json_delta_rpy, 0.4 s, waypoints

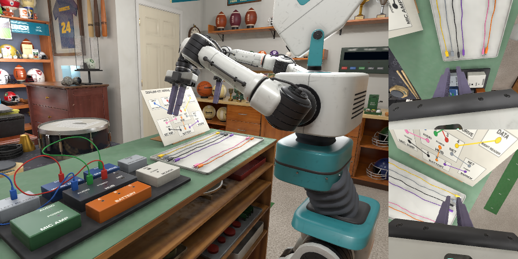R 649 -260 200, 18 4 -98, 42 -91 4, 18. L 558 152 198, 2 31 -95, -99 -15 -8, 19. Base. Camera -208 886 380, 64 -73 -23, -75 -66 1

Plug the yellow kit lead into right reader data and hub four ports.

{"right": {"position": {"x": -35.7, "y": -11.5, "z": -44.9}, "rotation": {"roll": -7.7, "pitch": 13.9, "yaw": 22.6}}, "left": {"position": {"x": 12.8, "y": 10.2, "z": -45.3}, "rotation": {"roll": 6.1, "pitch": -0.8, "yaw": 0.6}}}
